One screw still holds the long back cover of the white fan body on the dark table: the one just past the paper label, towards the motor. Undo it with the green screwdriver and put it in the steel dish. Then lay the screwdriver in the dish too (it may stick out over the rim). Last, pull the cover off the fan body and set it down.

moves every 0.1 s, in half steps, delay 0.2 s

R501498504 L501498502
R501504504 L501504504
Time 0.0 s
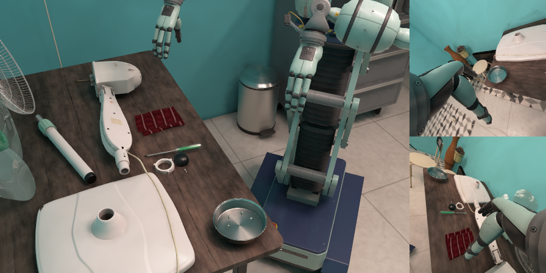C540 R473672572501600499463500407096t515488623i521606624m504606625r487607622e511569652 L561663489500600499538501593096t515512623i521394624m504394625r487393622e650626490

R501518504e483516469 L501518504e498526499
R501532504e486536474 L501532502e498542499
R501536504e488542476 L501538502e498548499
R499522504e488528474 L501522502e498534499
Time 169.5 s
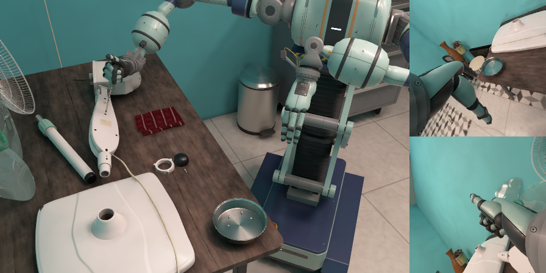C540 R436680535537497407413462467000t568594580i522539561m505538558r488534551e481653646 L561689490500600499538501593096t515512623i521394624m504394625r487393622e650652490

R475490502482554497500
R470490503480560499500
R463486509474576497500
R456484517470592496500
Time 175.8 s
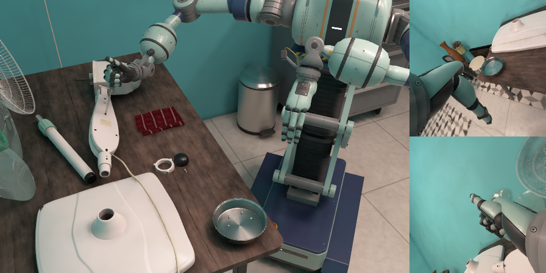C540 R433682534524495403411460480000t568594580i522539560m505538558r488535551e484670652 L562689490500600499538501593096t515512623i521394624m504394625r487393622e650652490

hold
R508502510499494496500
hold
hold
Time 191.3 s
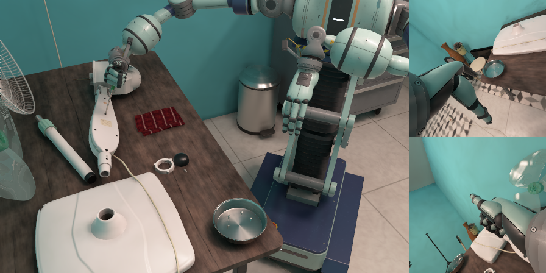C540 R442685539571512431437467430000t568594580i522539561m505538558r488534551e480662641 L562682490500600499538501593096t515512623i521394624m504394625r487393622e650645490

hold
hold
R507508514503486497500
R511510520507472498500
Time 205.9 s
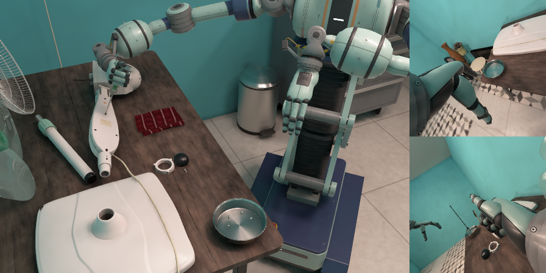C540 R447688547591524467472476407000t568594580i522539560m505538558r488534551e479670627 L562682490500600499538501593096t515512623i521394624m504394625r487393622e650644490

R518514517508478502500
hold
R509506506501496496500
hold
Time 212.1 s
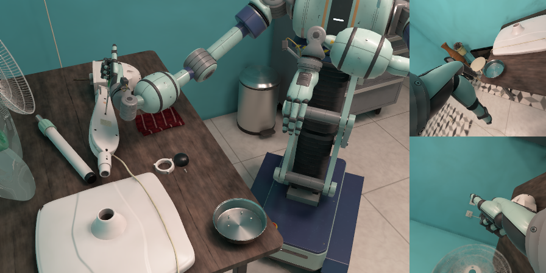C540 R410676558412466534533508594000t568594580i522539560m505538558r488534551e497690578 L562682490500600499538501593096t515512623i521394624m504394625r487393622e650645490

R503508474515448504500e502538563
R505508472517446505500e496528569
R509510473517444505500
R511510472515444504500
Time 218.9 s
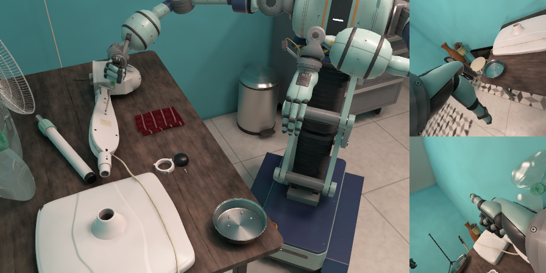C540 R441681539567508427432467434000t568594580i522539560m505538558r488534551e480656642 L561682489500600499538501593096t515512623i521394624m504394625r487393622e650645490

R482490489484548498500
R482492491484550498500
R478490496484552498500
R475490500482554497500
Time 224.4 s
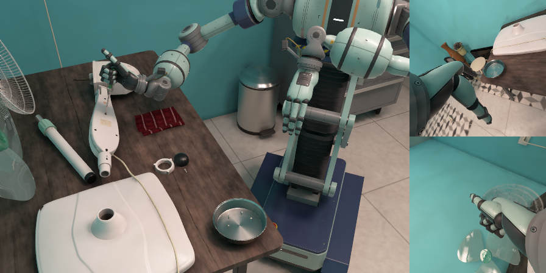C540 R418677537444469423429471564000t568594580i522539560m505538558r488535551e490693633 L562682490500600499538501593096t515512623i521394624m504394625r487393622e650645490

R525518498515444500500
R528518505515444498500e481430516
R528516511515444498500e481424503
R527516513515444498500e486442492
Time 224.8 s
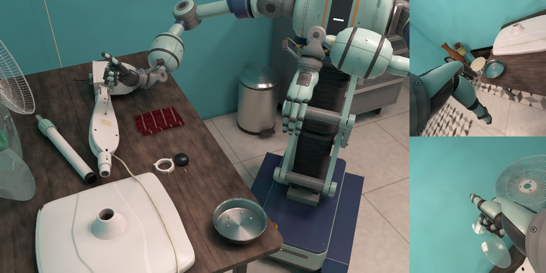C540 R425679534480481404411463526000t568594580i522539560m505538558r488535551e484675644 L562682490500600499538501593096t515512623i521394624m504394625r487393622e650645490

R529516516515444498500e492470490
R530514518515444498500
R525512517513452497500
R519510515509464496500
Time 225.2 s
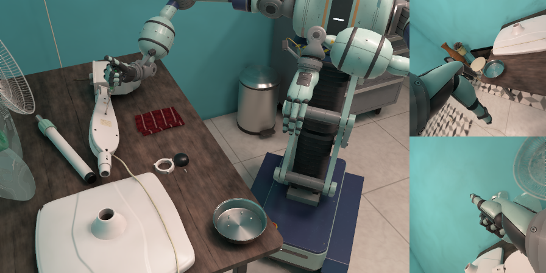C540 R433682534521494402410460483000t568594580i522539560m505538558r488534551e480653644 L562682489500600499538501593096t515512623i521394624m504394625r487393622e650644490

R513508514505478495500
hold
hold
hold
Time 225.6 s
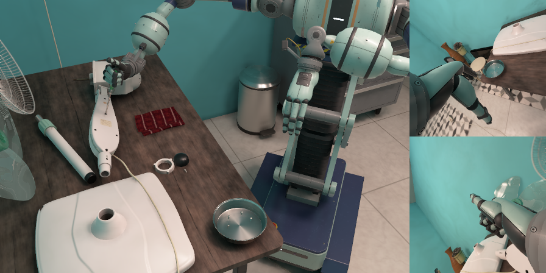C540 R436683535541501409416463462000t568594580i522539560m505538558r488534551e480652643 L562682490500600499538501593096t515512623i521394624m504394625r487393622e650644490

R512508516501484498500
R518510519505472497500
R519510522509468498500
R517512521509470498500
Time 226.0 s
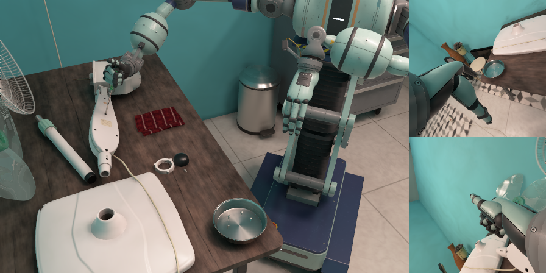C540 R437683536547502412419463455000t568594580i522539560m505538558r488534551e480653644 L562682490500600499538501593096t515512623i521394624m504394625r487393622e650644490

R512510516505480497500
R509508513
hold
hold
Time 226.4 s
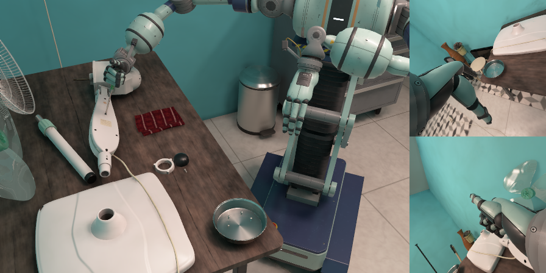C540 R440684537561508421427466440000t568594580i522539560m505538558r488534551e480657643 L562682490500600499538501593096t515512623i521394624m504394625r487393622e650644490

R510508515503486497500
R513510520507474498500
R515510521507468498500
R516510519509470498500
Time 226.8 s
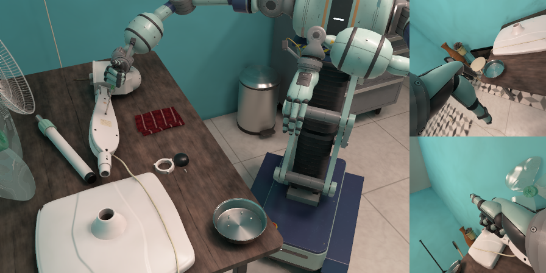C540 R441685538566510425432467435000t568594580i522539560m505538558r488534551e480658643 L562682490500600499538501593096t515512623i521394624m504394625r487393622e650644490

R510510515507480498500
hold
hold
R509508515503484497500
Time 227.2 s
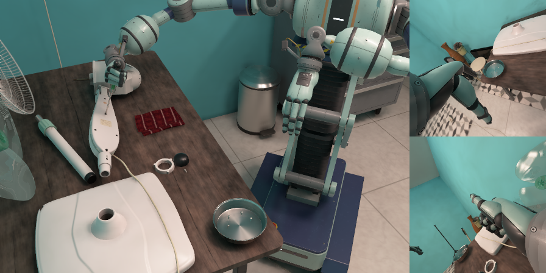C540 R443685541577514438444470423000t568594580i522539560m505538558r488534551e480664639 L562682490500600499538501593096t515512623i521394624m504394625r487393622e650644490

R511510520507472498500
R515512521510466501500
R517514521510468501500
R513512514506478500500
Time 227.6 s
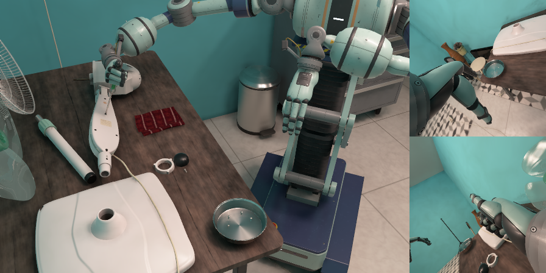C540 R444686543584517449454472416000t568594580i522539560m505538558r488534551e480667635 L562682490500600499538501593096t515512623i521394624m504394625r487393622e650644490

hold
hold
hold
R512512516504486501500
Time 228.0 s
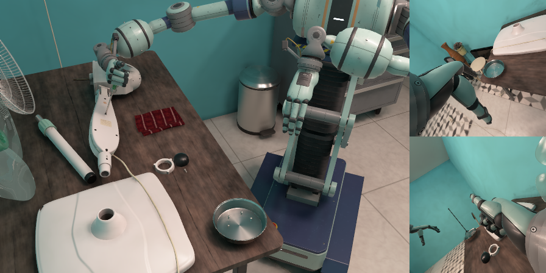C540 R446687545589521460465475410000t568594580i522539560m505538558r488534551e479669628 L562682490500600499538501593096t515512623i521394624m504394625r487393622e650644490

R521518522509472506500
R525520523510466509500
R525520523511466507500
R518514519507478504500
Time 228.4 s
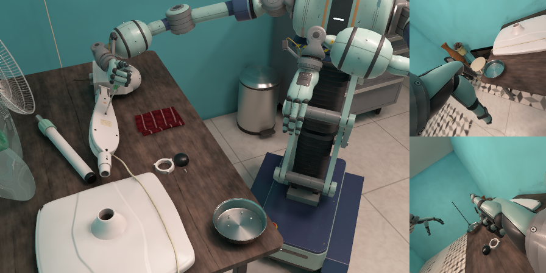C540 R448689548592526472478477405000t568594580i522539560m505538558r488534551e479670624 L562682490500600499538501593096t515512623i521394624m504394625r487393622e650644490

R512508509504490499500
hold
R509506506
hold
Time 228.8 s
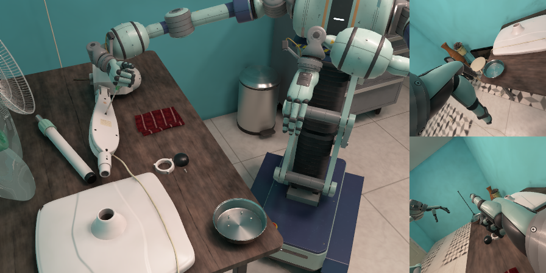C540 R450690550594532485491481402000t568594580i522539560m505538558r488534551e478669616 L562682490500600499538501593096t515512623i521394624m504394625r487393622e650644490

hold
R505496505
R502488507
R507484506499502496500
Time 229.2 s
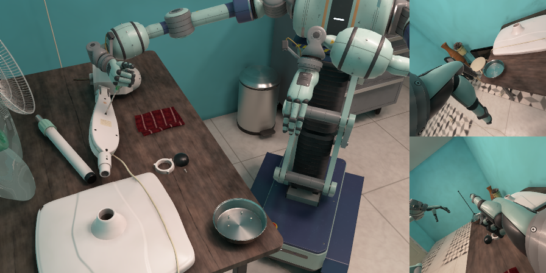C540 R450690550594532485491481402000t568594580i522539560m505538558r488534551e478669616 L562682490500600499538501593096t515512623i521394624m504394625r487393622e650644490

R510480503497508497500
R498472491490528491500
R483470477482550483500e501492566
R479478478479558484500
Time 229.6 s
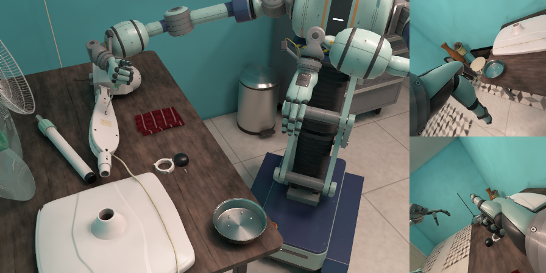C540 R449687549594528480485480403000t568594580i522539560m505537558r488534551e478668619 L561682489500600499538501593096t515512623i521394624m504394625r487393622e650644490

R482486481482556491500
R486488482483554495500
R488492482483552495500
R488492489485552496500
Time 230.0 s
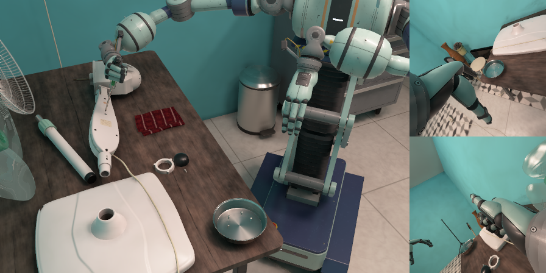C540 R443682542580514442447470420000t568594580i522539560m505537558r488534551e479662637 L561682490500600499538501593096t515512623i521394624m504394625r487393622e650645490

R487490493485550496500
R486490492484548498500
R484490490484548498500
R482490491484548498500
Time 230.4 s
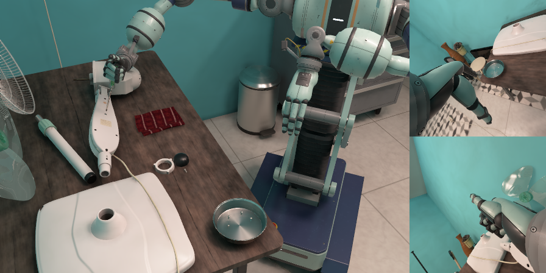C540 R439680537553503415421465450000t568594580i522539560m505537558r488534551e480650644 L561682490500600499538501593096t515512623i521394624m504394625r487393622e650644490

R478490496482552497500
R475490500482554497500
R475490500482556497500
R472488503480562497500
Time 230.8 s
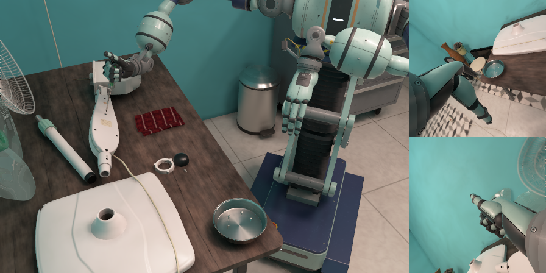C540 R432678535518491402408462487000t568594580i522539560m505537558r488534551e480648644 L561682489500600499538501593096t515512623i521394624m504394625r487393622e650645490

R464486509474578497500e506620469
R458486518472590497500e515658444
R456490532469600494500e526670410
R460490541467604493500e535658368
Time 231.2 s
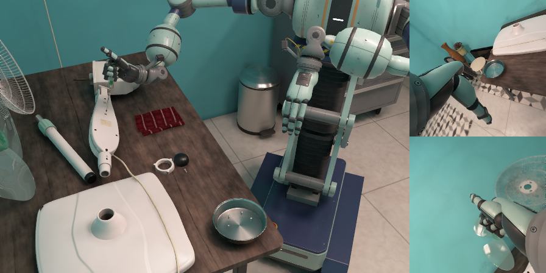C540 R423674535467474409415467541000t568594580i522539560m505537558r488534551e480660642 L561682490500600499538501593096t515512623i521394624m504394625r487393622e650644490

R469490546466604495500e540624339
R479492548468600496500e540580324
R491494543472586495500e535536335
R499494537478570496500e535514352
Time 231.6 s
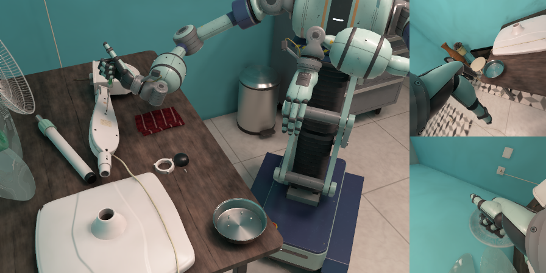C540 R412673546415462465467487594000t568594580i522539560m505537558r488534551e486689621 L561682489500600499538501593096t515512623i521394624m504394625r487393622e650645490

R502496538480562499500e540500357
R504500538482558497500e538480361
R508502531486548496500e530458378
R510504525488540497500e520438392
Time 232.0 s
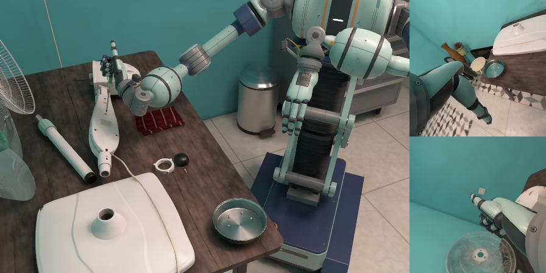C540 R411673556409463519519504598000t568594580i522539560m505537558r488534551e492694594 L561682490500600499538501593096t515512623i521394624m504394625r487393622e650645490

R509502519492526500500
R507502514
R505502512498502499500
R505502512
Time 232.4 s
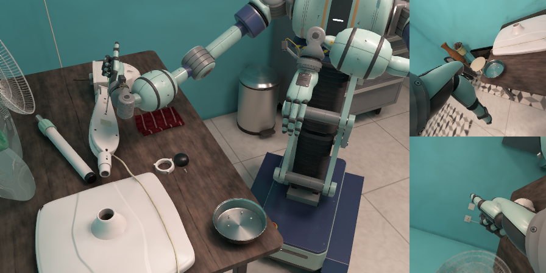C540 R412674560416467543543510590000t568594580i522539560m505537558r488534551e496687577 L561682489500600499538501593096t515512623i521394624m504394625r487393622e650645490

R506500510
hold
hold
hold
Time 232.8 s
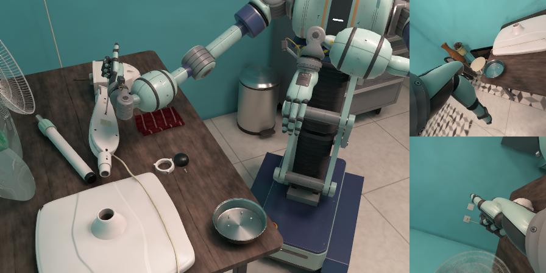C540 R411675560416467544543510590000t568594580i522539560m505537558r488534551e496686576 L561682489500600499538501593096t515512623i521394624m504394625r487393622e650645490

R508496510
R508498510
R506500510
R506502510
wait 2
